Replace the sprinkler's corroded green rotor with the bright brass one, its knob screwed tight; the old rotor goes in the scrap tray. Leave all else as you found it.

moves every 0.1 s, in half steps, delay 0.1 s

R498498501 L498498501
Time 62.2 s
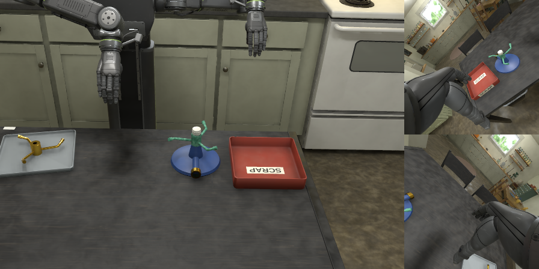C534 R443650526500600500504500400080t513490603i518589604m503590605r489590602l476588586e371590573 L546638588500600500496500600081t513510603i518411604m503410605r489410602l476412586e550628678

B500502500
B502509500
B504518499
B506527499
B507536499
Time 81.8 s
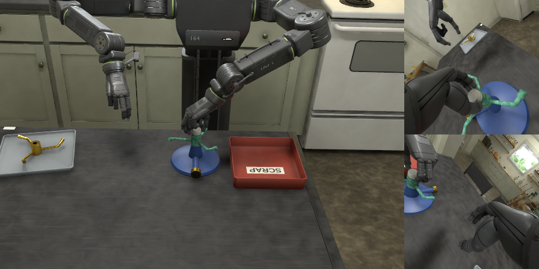C534 R448667528500600500533500406046t513510604i520568605m505569605r492534555l483533550e390610605 L503683528502600500600498499026t513480605i520442605m505441605r491466555l482467549e588618560

L501498506501612504500t500499500i500501500m500501500
L501498506501568504500t500495499i500503499m500502499r500500499
L501498504500506502500t501490497i499505499m500504498r500500498l501500498e492504498
L501498502498446500500t501485496i499506499m500506498r500500497e534474504
L502498500499400498500t500489497i499504499m500504498
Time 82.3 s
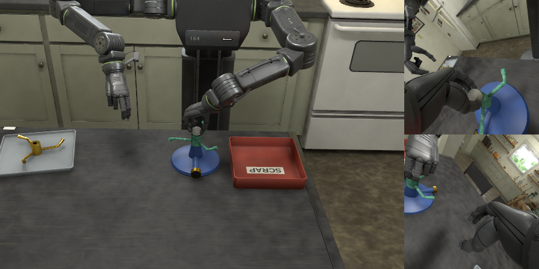C534 R447667528500600500533500406046t513510604i520568605m505569605r492534555l483533550e390610605 L503683529500600500591500460021t513478604i520444605m505444605r491466554l482467549e583625559

L501498502498382500500t500490498m500504499r500500498l501500498
L501498502500388502500t500490498i499505499m500505499r500500498e517396506
L501498502499400504500t501488497m500506499r500500498l500500498e493398504
L503500505501404502500t501486496i499506499m499507498r500500498l500500498e495452503
L503500505501394502500r500500498e502514499
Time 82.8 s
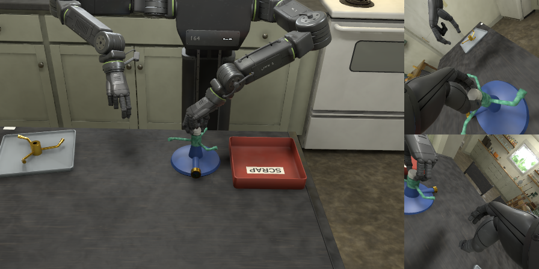C534 R447667528500600500533500406046t513510604i520568605m505569605r492534555l483533550e390610605 L503683529501600499594499535021t513477604i520444605m506444605r492466551l482467546e587607560

L501498502500382502500r500499498l500499498
L502496500498370501500t502488497m500508497r500499498e468546488
L502498500498362501500e434528484
Re500508498 L500498500498358501500e403498485
L501498502498362500500e377466489
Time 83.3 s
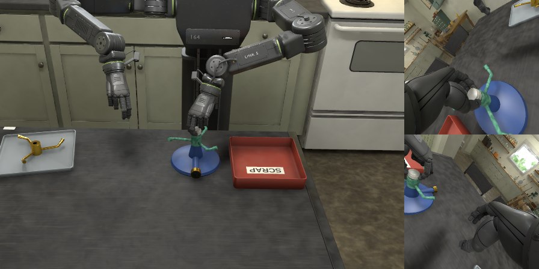C534 R447667528500600500533500406046t513510604i520568605m505569605r492534555l483533550e390609605 L503683529500600501532499595020t513476604i520444605m505443605r492466548l482466544e580613558

L501498502499378498500r500499499l500499499e375446499
L503496503499408498500t501491498i500505499m500505499e391442507
L503496503499468498500t500497500i500501500m500502500r499500500l500500501e444448509
L503498503499528498500t500501500i500499500m500499500r500501501l500501501e496458507
L503498503500584498500t500501500i499498500e557486501
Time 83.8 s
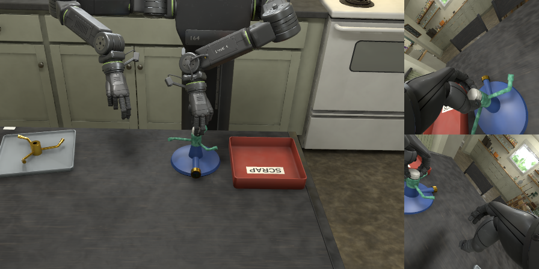C534 R447667528500600500533500406046t513510604i520568605m505569605r492534555l483533550e390610605 L502683529500600500469500595022t512477605i520444605m505443605r491465548l482466543e563602559

L503498503502616500500t500502500i500498500m500498500e610530497
L504498501500634500500t500502500i500497500m500497500
L504498501500636502500t500504500i500496500m500495500
L503500503498628501500
L503500505500618502500m500499500r500500503l501501502
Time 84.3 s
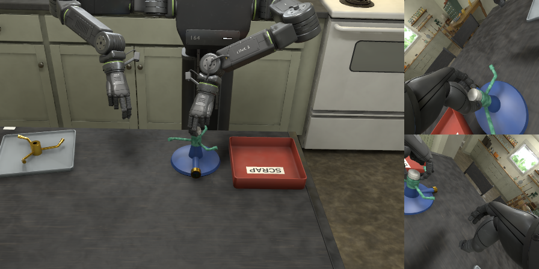C534 R448667528500600500533500406046t513510604i520568605m505569605r492534555l483533550e390610605 L503683529501600501551499586030t513481605i520439605m505438605r492466549l482466544e583604560

L501496502500606502500l501502502
L501494496499592504500l500501504e505492503
L499492494497580503500r500500502l500500503e528560496
L499496498499574504500t500499500i500501500m501500500r500500504e548614497
L504498501500588502500t500495500i500506500m501505500l500499503
